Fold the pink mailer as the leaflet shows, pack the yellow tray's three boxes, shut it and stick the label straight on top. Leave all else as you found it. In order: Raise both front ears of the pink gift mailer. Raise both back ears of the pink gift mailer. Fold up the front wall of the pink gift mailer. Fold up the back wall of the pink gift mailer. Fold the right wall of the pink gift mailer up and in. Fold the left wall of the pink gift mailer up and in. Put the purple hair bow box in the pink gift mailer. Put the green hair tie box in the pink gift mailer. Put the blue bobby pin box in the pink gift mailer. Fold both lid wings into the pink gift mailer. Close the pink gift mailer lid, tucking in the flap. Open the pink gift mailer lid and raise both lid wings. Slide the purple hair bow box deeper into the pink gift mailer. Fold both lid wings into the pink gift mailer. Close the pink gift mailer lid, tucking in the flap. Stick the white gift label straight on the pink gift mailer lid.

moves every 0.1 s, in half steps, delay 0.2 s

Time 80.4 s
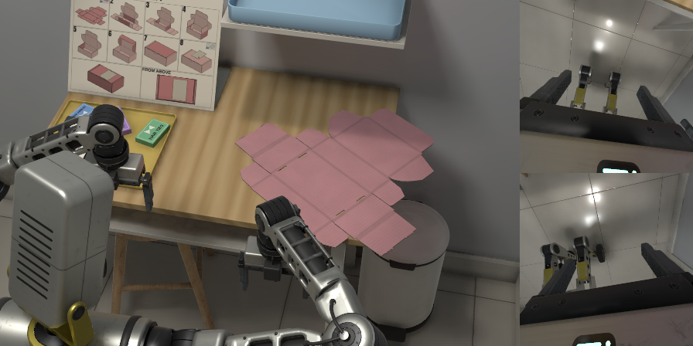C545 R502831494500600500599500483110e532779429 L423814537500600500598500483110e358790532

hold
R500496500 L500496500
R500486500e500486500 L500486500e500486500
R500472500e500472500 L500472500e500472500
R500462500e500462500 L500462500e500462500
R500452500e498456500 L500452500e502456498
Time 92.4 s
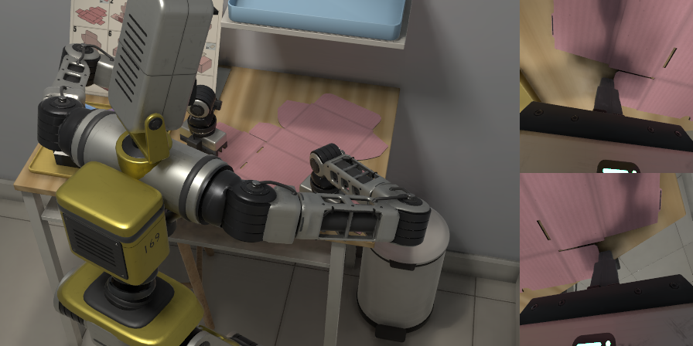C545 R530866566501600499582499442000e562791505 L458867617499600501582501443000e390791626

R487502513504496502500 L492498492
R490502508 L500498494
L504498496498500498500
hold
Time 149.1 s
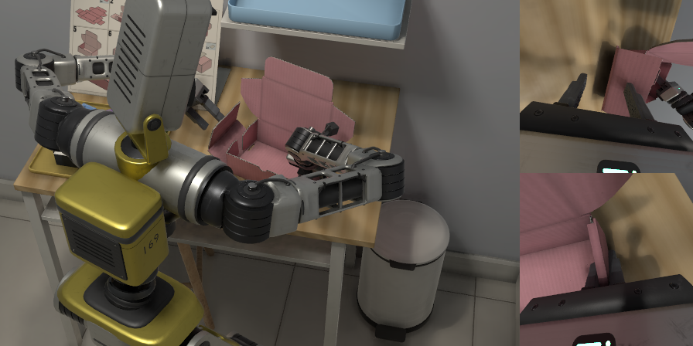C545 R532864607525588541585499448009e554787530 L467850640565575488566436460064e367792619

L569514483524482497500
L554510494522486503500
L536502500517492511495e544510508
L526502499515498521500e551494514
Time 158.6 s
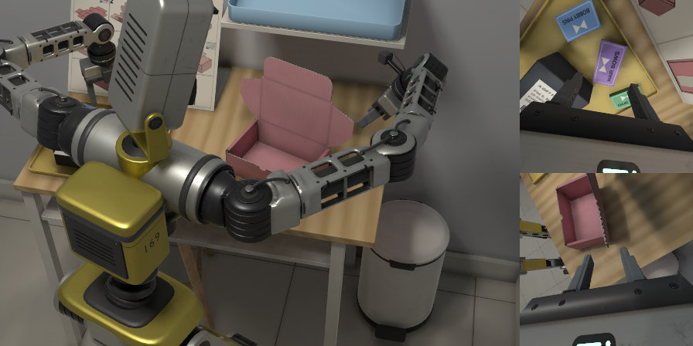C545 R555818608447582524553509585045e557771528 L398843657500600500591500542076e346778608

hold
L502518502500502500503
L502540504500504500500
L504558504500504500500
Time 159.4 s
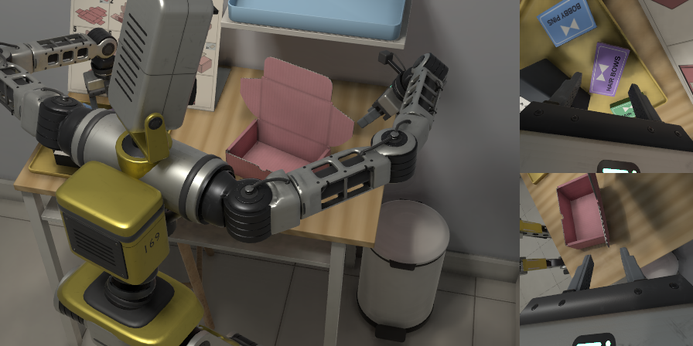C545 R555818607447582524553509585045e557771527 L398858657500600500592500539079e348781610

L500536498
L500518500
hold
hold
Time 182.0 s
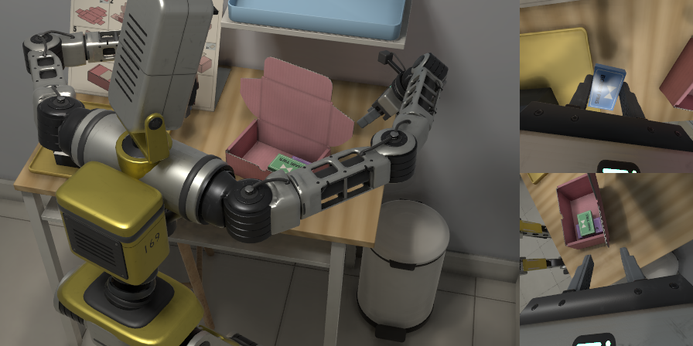C545 R555818607447582524553509585045e557771527 L448842641500600500585500448044e380783626

L598502462
L596502462500500500500
L597502464e596500494
L595500464
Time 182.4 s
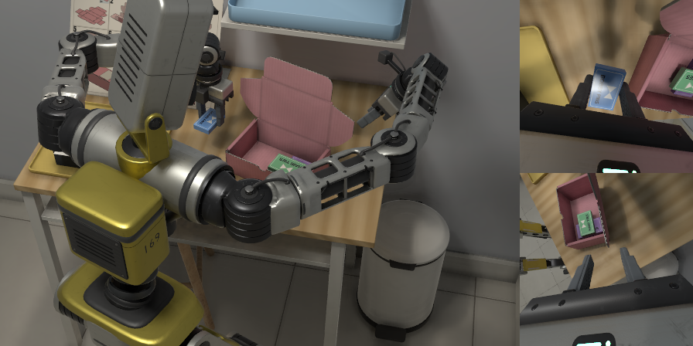C545 R555818607447582524553509585045e557771527 L466843634500600500585500447044e395785627

L589500466
L575500471
L559500477
L534500489
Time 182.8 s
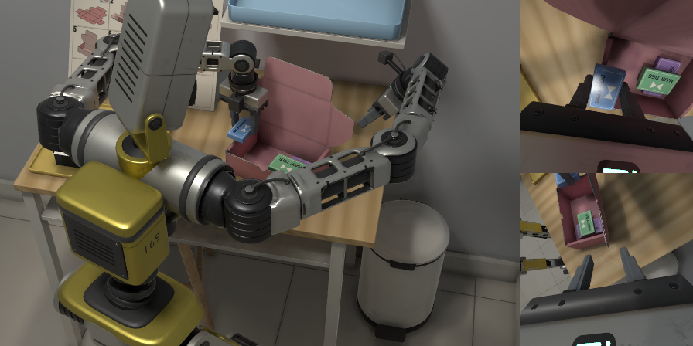C545 R556818607447582524553509585045e557771527 L489843626500600500585500447044e419786624

L510500496
hold
hold
L498518502
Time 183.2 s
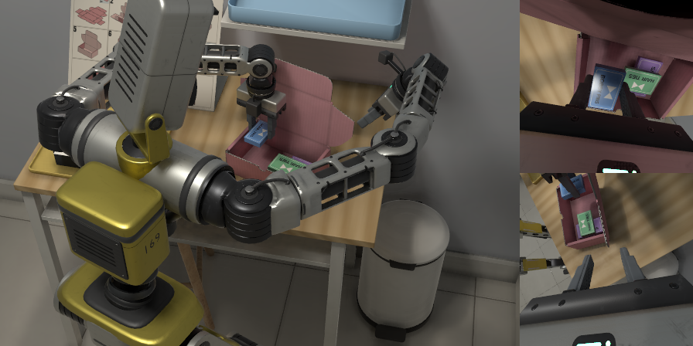C545 R555818607447582524553509585045e557771527 L495843623500600500585500447044e423786622

L496540506
L498558504
L498566502
L500564500500502500500e506522492
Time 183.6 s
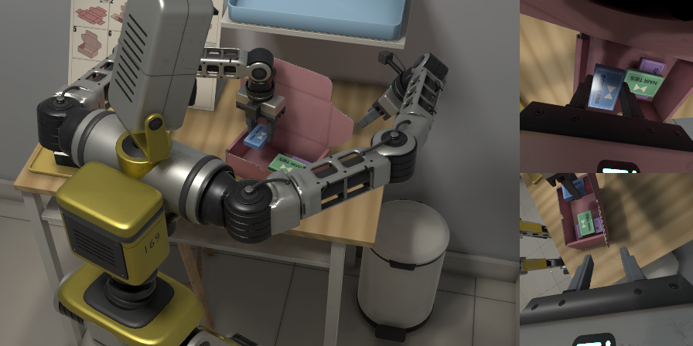C545 R555818607447582524553509585045e557771527 L495849624500600500585500447044e423790621

L500558500
L500548498
L500536500500500500515
L500518500500500500509
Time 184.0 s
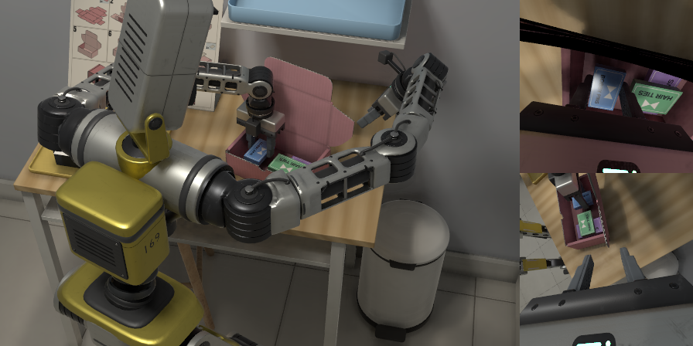C545 R555818607447582524553509585045e557771527 L494862624500600500585500447044e424795619

L500506500
hold
hold
hold
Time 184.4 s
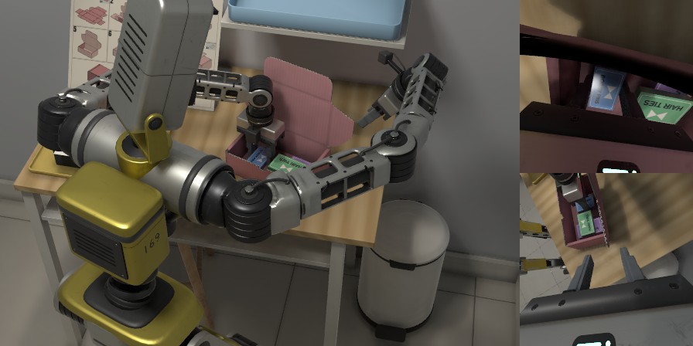C545 R555818607447582524553509585045e557771527 L494866624500600500585500447053e424796619

L500494500
L500466500
L500434500
L500416502500504498500
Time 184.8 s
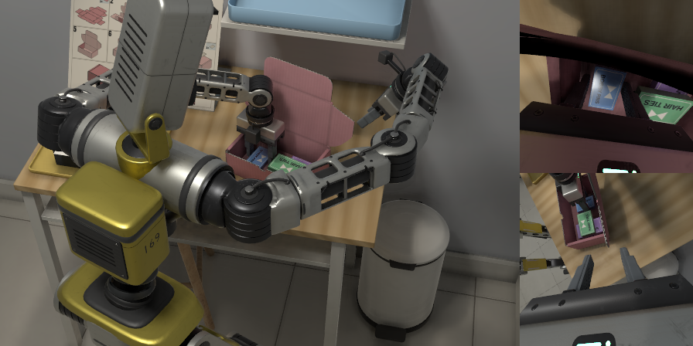C545 R556818607447582524553509585045e557771527 L495863624500600500585500447053e424795620

L500414502500512494492
L496426504502522490500
L490442508501530488500
L483454513501534486500e455476518
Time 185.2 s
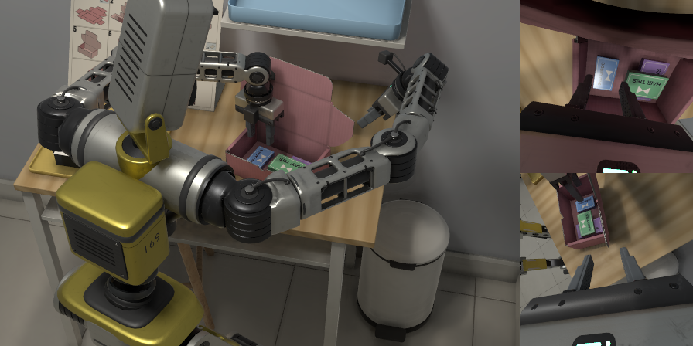C545 R556818607447582524553509585045e557771527 L494845624505600500579497439045e420787623

L477460517501534484500
L471466521501534484500
L467470523501536486500
L465474524501536486500
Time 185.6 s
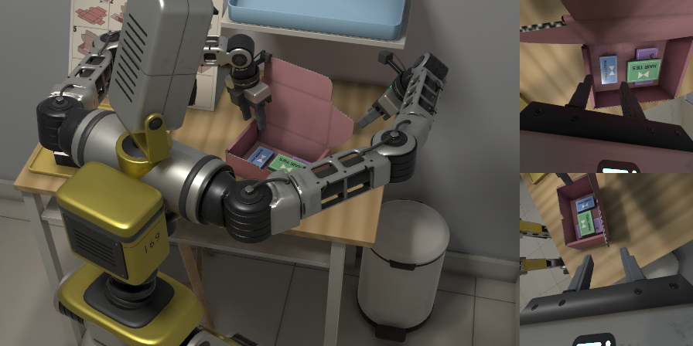C545 R555818607447582524553509585045e557771527 L489836628516599499560490421045e408784627

L465474524501534484500
L465476524499534484500
L463476524501534484500
L463474522501534484500
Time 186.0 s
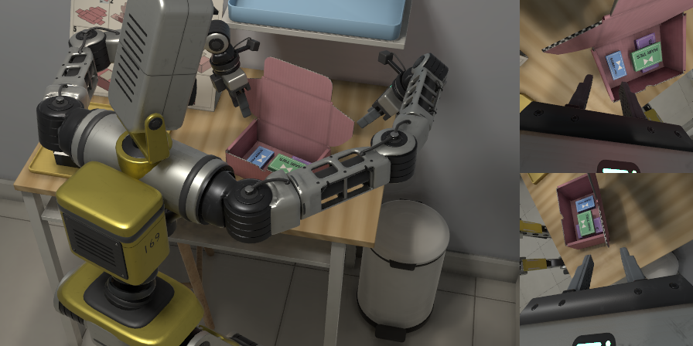C545 R555818607447582524553509585045e557771527 L482830633527596494536485408045e395783628

L465472524501534486500
L465474524501536486500
L465476524501536486500
L467476527501534484500
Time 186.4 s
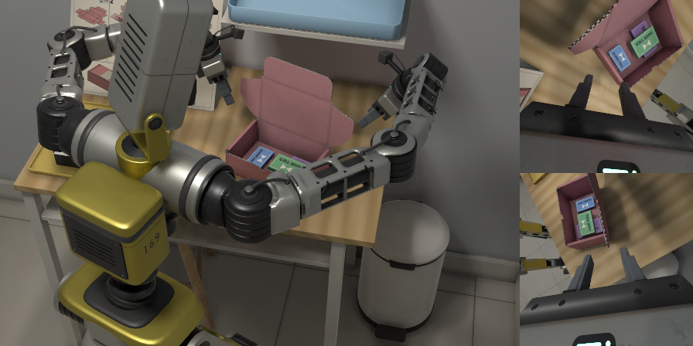C545 R555818607447582524553509585045e557771527 L474824638535593487509483402045e385783627

L475476533501534484500
L492480540501534484500
L508486544501534486500
L524494541501536486500
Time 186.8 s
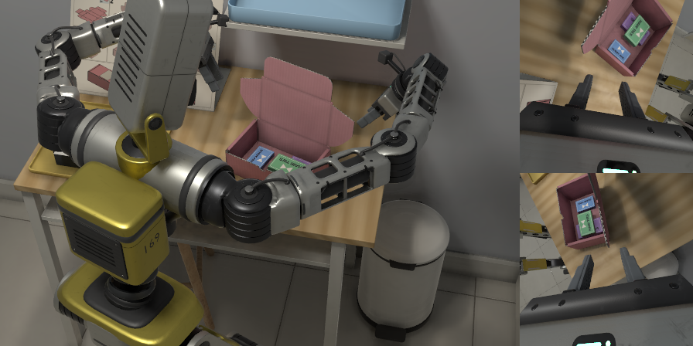C545 R555818607447582524553509585045e557771527 L469819645542588478481485403045e381783626

L532498539501536484500e556498506
L534498539503534484500e564494505
L532498537503530486500e566492501
L519500521502520490500
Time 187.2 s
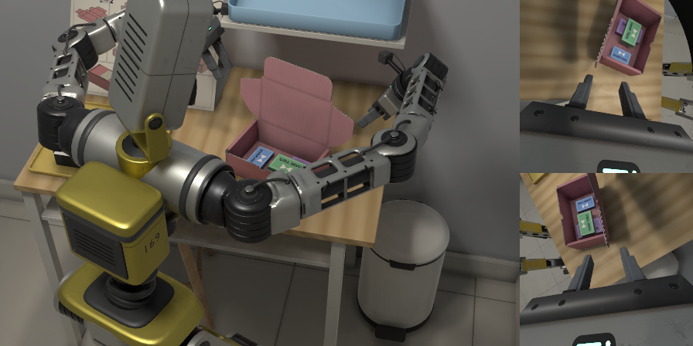C545 R555818607447582524553509585045e557771527 L474818654545583467455489411045e394783628

L506500508
hold
hold
R490518506500500500490 L510518492500500502490
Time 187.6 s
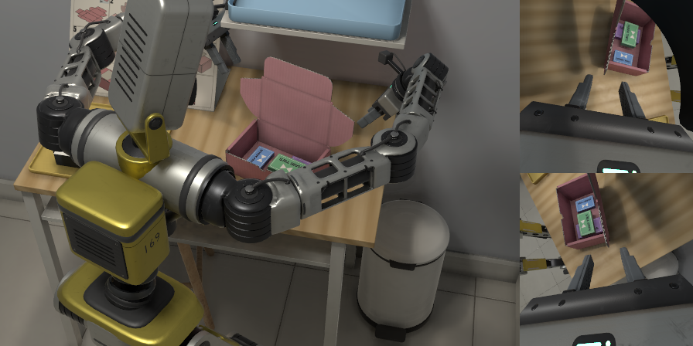C545 R555818607447582524553509585045e557771527 L477818657545581464447492416045e400782628

R478538511 L521538483
R471550515 L529552477
R469552517502502498500 L531552477
R471546515 L525546479
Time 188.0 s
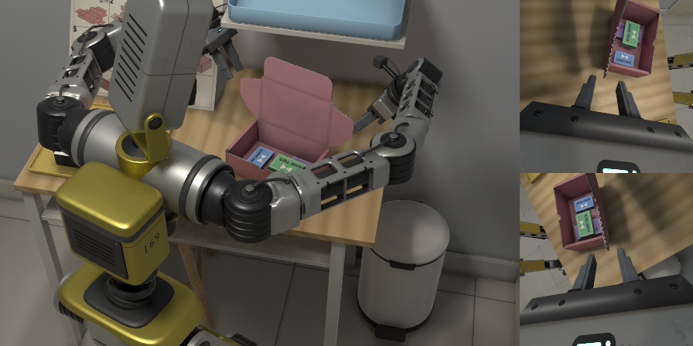C545 R552825609447582524553509585035e557774528 L481825654545582463447492416035e402786627

R478534509500500500500 L517534483
R488518505 L510518492
R496506502
L500500500
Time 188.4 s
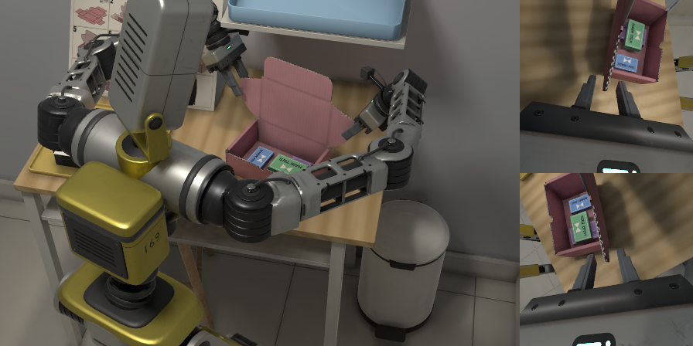C545 R547832612448582524553509584035e556778529 L485832650544582464447491416035e403789626

R500500500500500500465 L500500500500500500465
hold
hold
hold
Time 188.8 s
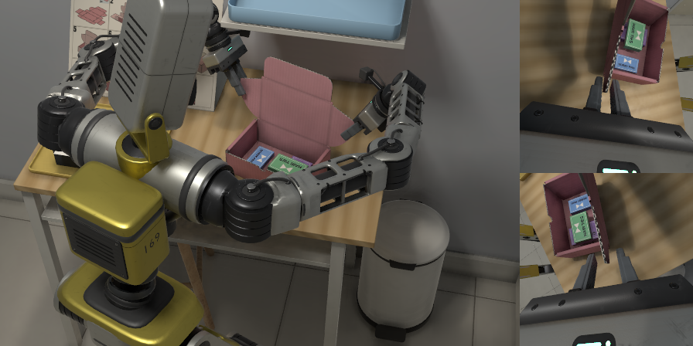C545 R547832612448582525553508584003e556778529 L485833650545582464447491416002e404789626

hold
hold
R498500494500516498500e515488473 L498500496502484500500
R494498490500530496500 L493498488504470500500e442504503
R489498484500536496500 L491498484504464500500e436498501
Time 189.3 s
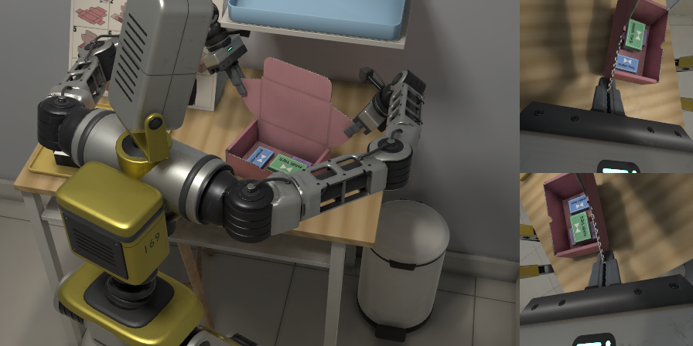C545 R547832612448582525554508584002e556778529 L485833650545582464448492415002e404789626

R489500486500536496500 L493500484504464500500
R487502487502536496500 L493502484504464500500
R487500489502536496500 L493500482506464498500
R487500487502536496500 L493500482506464498500
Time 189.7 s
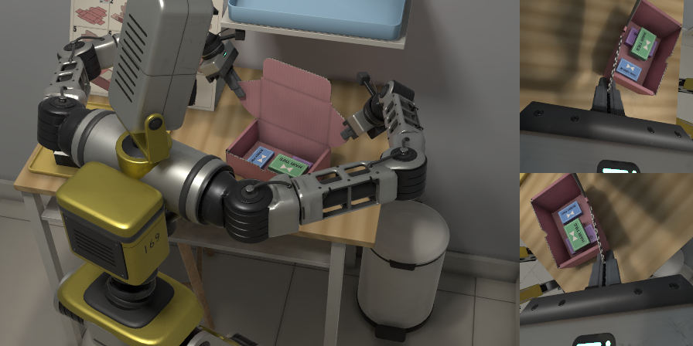C545 R544832609462583541577504564002e562773516 L483832646553583482476495403002e389790626

R487502489502536496500 L495500482506464498500
R485502489504536496500 L497500482506464498500
R485502489504536496500 L497502482506464496500
R483504489504536496500 L499502482506464496500
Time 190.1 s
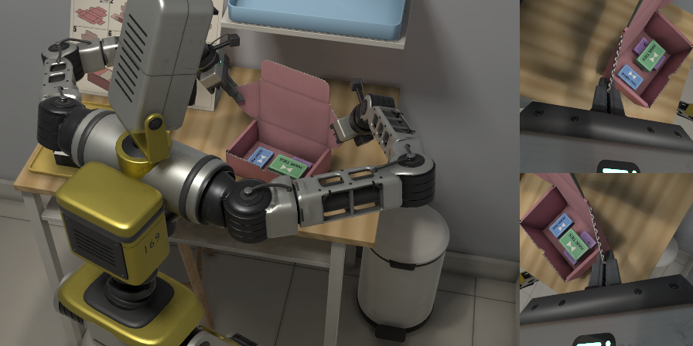C545 R541832606477582552591500541002e564768508 L483833642557582501502500400002e381790625

R484506491504536498500 L499502484506464496500
R484506493504536498500 L499504484506466494500
R484506493506536498500 L501504482506464494500
R484508493508536498500 L503504482506464492500
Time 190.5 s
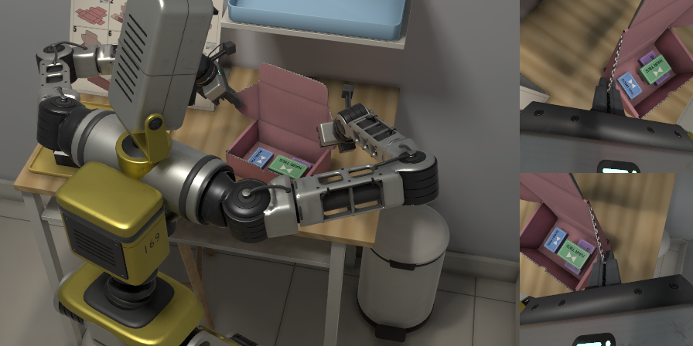C545 R537833604494579561599496516002e564765507 L482833638557580520529504404002e379791624

R484508495508538498500 L503504484506464492500e516518497
R484508497508538500500 L505504484506464490500e522516499
R484508499508536500500 L505504484506464490500e528524497
R484508499510536500500 L507506484506464490500
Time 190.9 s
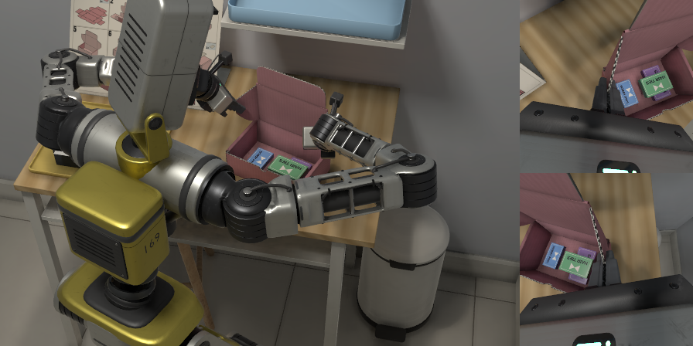C545 R534833603510575565599494492002e564768508 L483834635554576537551506414002e381794623

R484508499510536500500 L507506486505466488500
R486510501510536500500e486522547 L507506486505466488500
R486510503512536501500 L507506486505466488500
R486510503512536501500 L509506488505466486500
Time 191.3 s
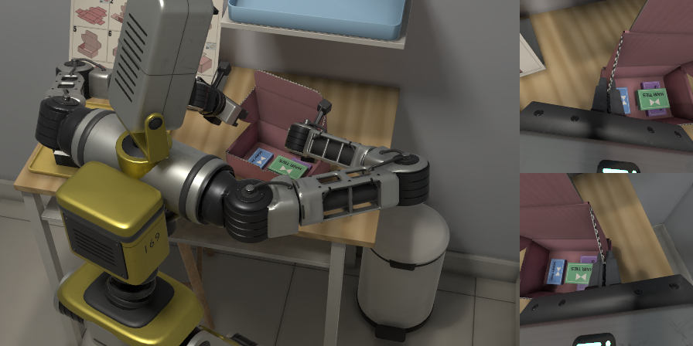C545 R529835603530568567593496462002e561775517 L485835631547569556574504433002e390802622

R486510501514534499500 L509508488505468486500
R490516496520520493500 L501514488515480483500
R494524490525508485500 L493520488525494481500
R495526488529502481500 L491524488529500479500e483522485
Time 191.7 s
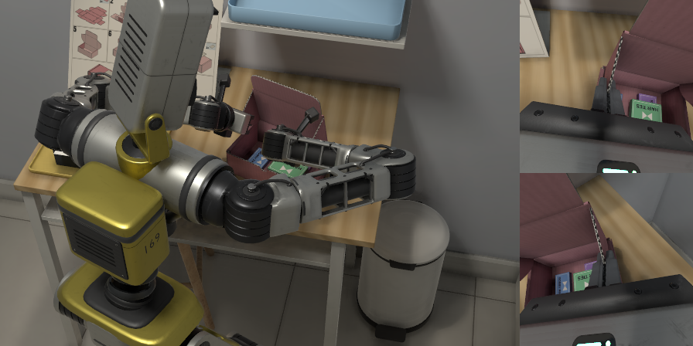C545 R527836604544561566582501443002e558781525 L486837629540561568587499450002e398808619

R497528488527500479500 L492524490529500481500
R500526490523496477500e488536505 L492524492529506485500
R504524490519492477520e492524502 L490522496530512489500
R504516494509494486500 L492514498518508495500
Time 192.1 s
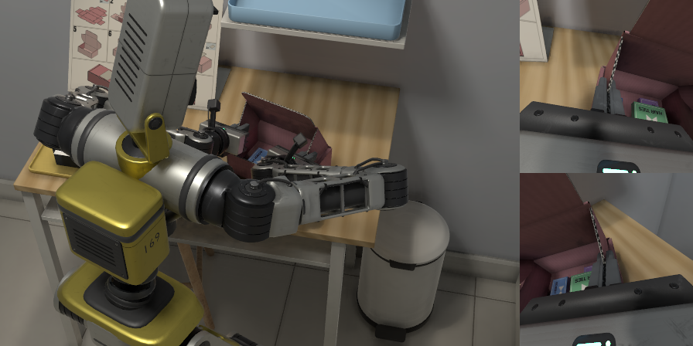C545 R525842601551535579584502445002e555792526 L485842626548535580586499449002e394815615

hold
hold
R498498496
R489490472500500500500
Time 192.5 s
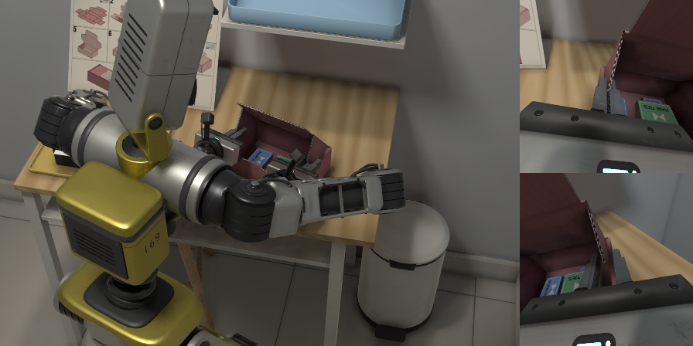C545 R526844600550528582585499448022e554794526 L484843626551527581584501446002e392816614

R488480448
R516472445496498498500e526474455
R546468460492492498500e537454426
R557470478486488497500e538448412
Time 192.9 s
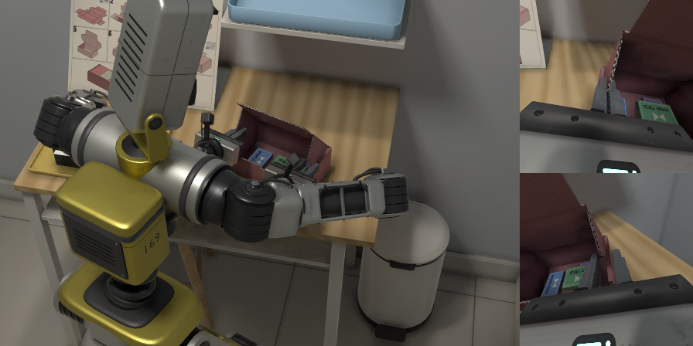C545 R525840592549529582586499449024e557792521 L484843625553528580583501445002e392816614

R560474489478486495529e532442413 L487504515
R560472501474484493500e523432427
R553470512476484493500e515438441
R545468518476484493500e506456456 L481506517504496506500
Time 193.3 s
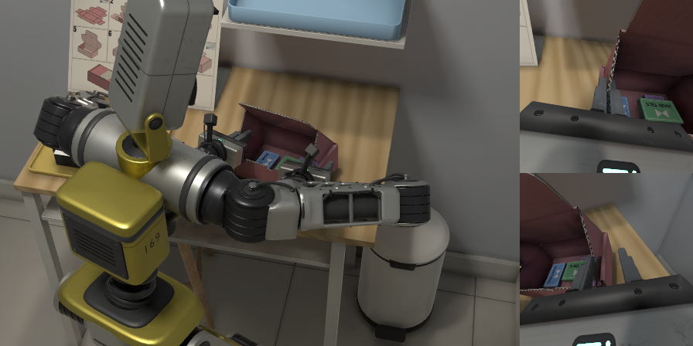C545 R531834591534541584594490466058e564780505 L486843624554528579583498444003e393816614

R545466522476484493500e505452466 L481508517e488494503
R547464522476484493500e501442480 Le486496503
R547464524476486493506
R547462524476486493500e494442498
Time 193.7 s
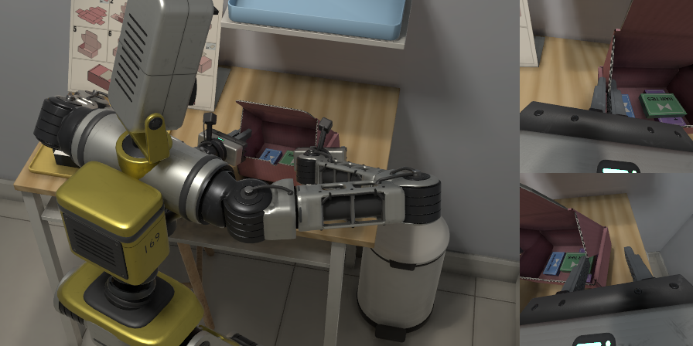C545 R535829596520556580598482488059e565769500 L487842624554527579583497444006e394816614

R545458524476484493500e492446500
R539454524478484491500e490448506
R533452525478484491500e489448513
R521452523476484491500e487456521
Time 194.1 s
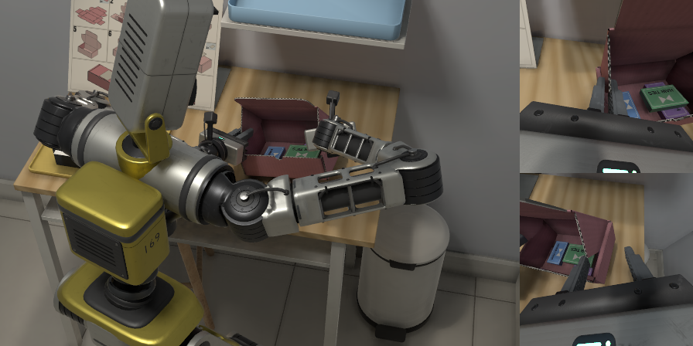C545 R536824602508570571597479510059e563757504 L487841624555526579583497444008e394816614

R497454520476478495500e487466525
R471466519474474497500
R465472518474474497500
R463474516474474495500
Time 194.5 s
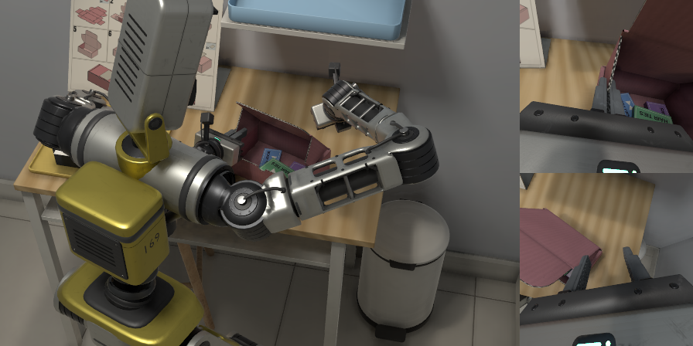C545 R537816605503581559594478527055e561751507 L484843626552527581584500446002e392816614

R463476516476476495500
R461478514476476497500
R458482512474474497500
R456488512474474497500
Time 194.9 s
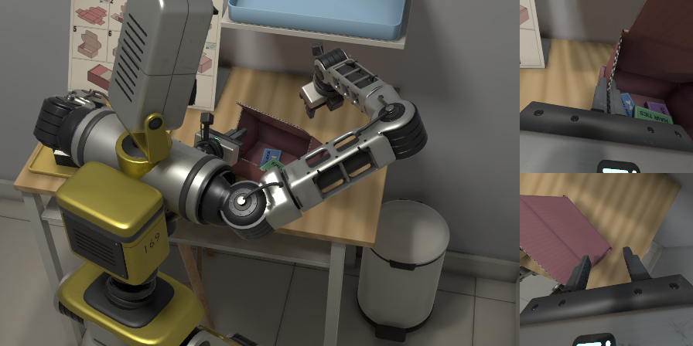C545 R528810609495592540585483550055e555745521 L484843626552527581584501445002e392816614

R454492512474474497500e463490562
R454496510474474495500
R454498510474474495500
R454502508474476497500
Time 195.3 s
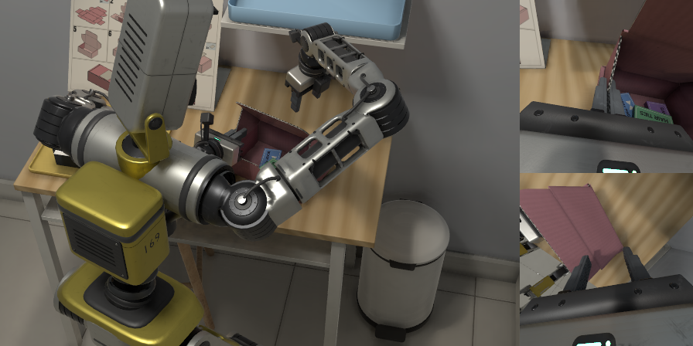C545 R518808611492598519573492568055e547744533 L484843626552527581584501445002e392816614

R454504508476476497500
R456506508476474495500
R458506508476476497500
R474502505484486499500
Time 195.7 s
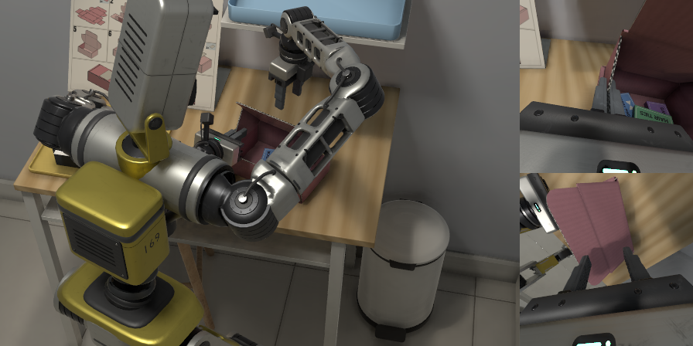C545 R510808613493600501560503580055e540745543 L484843626552527581584501445002e392816614

R492500500
hold
R500500500
R500504500
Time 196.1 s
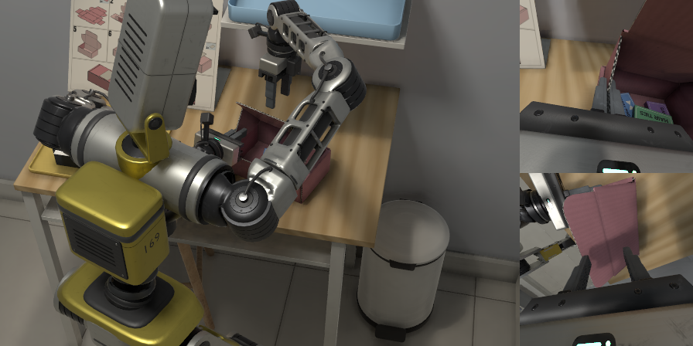C545 R505808613495599491553511584055e532747551 L484843626552527581584501445002e392816614

R500520500e500502500
R500538498500502500500e502508502
R494546490
R489548484
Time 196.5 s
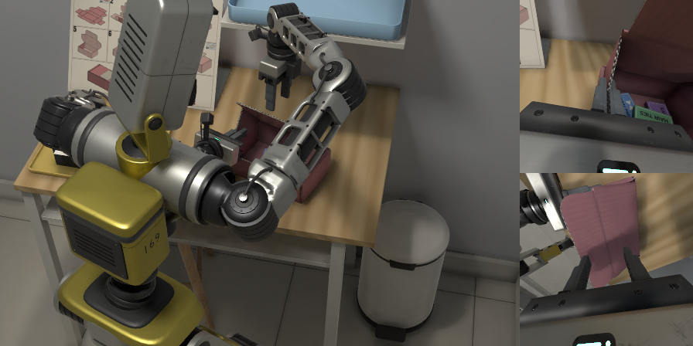C545 R505813613495599491554511584055e533748551 L484843626552527581584501445002e392816614

R491550486
R496554492
R500548498
R502538504502500498503
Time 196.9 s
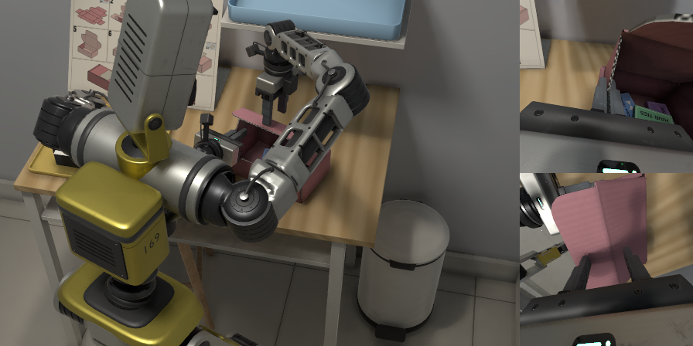C545 R503821610494599491554511584055e534751551 L484844626552527581584501445002e392816614

R506532510500500500500 L500500500496500502500
R509528512498500500483
R509520512510502494500e498494500
R504518506521500485491
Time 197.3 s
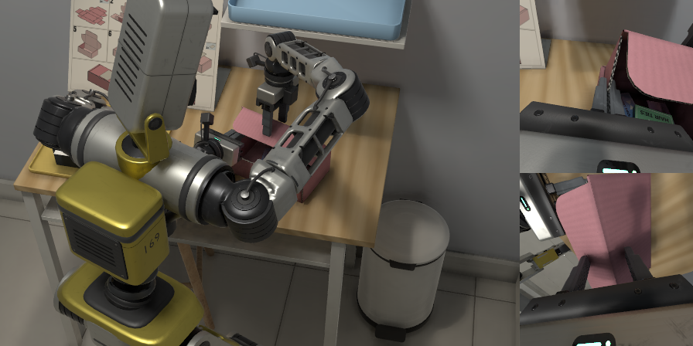C545 R504828612494599490554512584043e534756552 L484844626552528581584501445002e392816614

R506518508529500481500
R506518506531500479490
R508514508531502479500
R506514504527502481496
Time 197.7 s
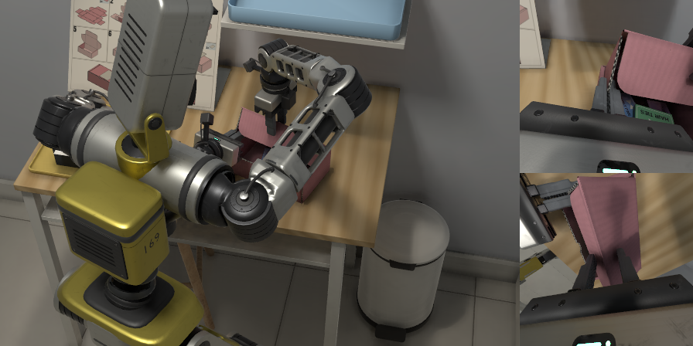C545 R505830614507599511554487583027e535750550 L484844626552527581584501445002e392816614

R506512506521500487500
R504510504514500491500e492486500 L500500500500500500516
hold
L500504500
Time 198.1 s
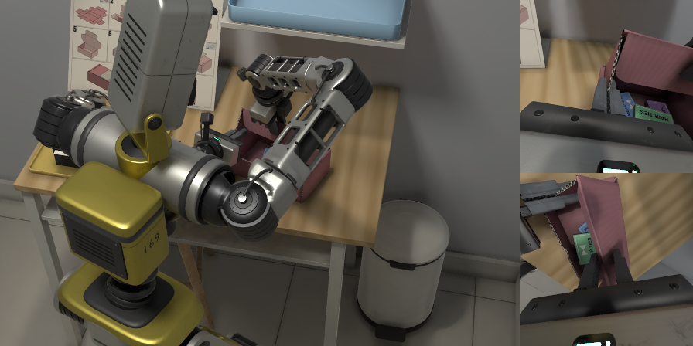C545 R505831614517595527551468580024e534745548 L484843626552527581584501445018e392815614

hold
L498500498
L489494484
L479490469
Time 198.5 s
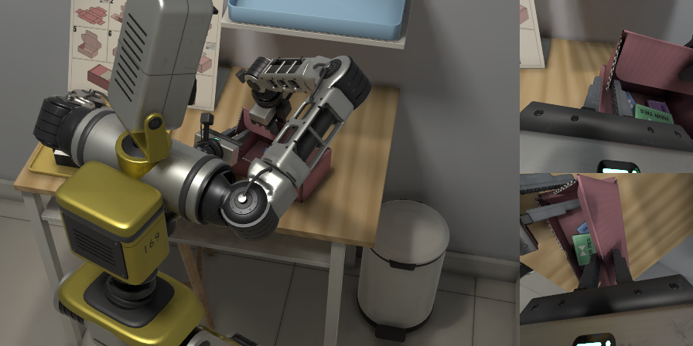C545 R505831614518594528551467579023e534745548 L484844626552528581584501445018e392815614

R500510498504500496500 L470486457500502500500
R498514494510500492500 L464484458502502500514
R498522490519500485500e492500504 L453488488504502504500e466488505
R495528486527502481500e494512510 L443492522508502510500e447468514
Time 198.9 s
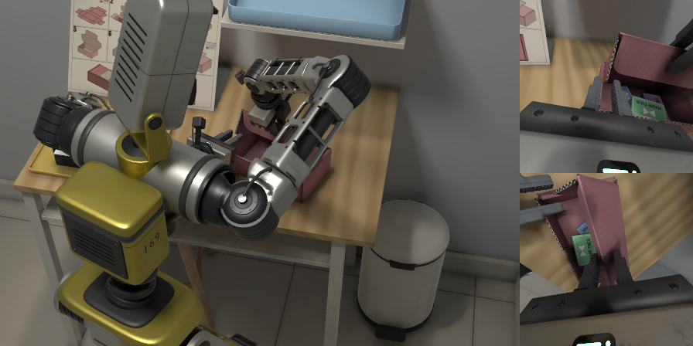C545 R505832614520593531550463578024e533744549 L477841617553527580583501444032e388817613

R493532484529502479500e489518517 L433496529517504515500e434462511
R493532486529500479500 L427498517523506521500e432464503
R493532488527500481500e487538525 L424502503525506525500e436470495
R494528490527500483500e497554524 L424504493527506527500e440476491
